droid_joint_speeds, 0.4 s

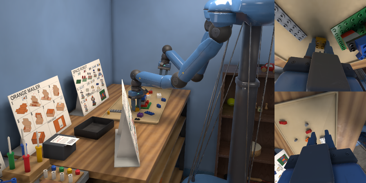R joints 40 12 112 0 -114 53, 414 -491 136, 13 -10 -99, -99 3 -13, 30. L joints -29 32 61 0 -93 -18, 553 -51 28, 0 0 -100, -74 -68 0, 30. Torso joints 715. Base. Camera 251 1839 706, 15 -95 -28, -99 -15 0

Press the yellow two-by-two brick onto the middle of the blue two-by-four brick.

[0.00, 0.00, 0.00, 0.00, 0.00, 0.00, 0.68, -0.10, 0.05, 0.36, -0.01, -0.41, 0.46, 1.00, 0.000, 0.000, 0.000, 0.000]
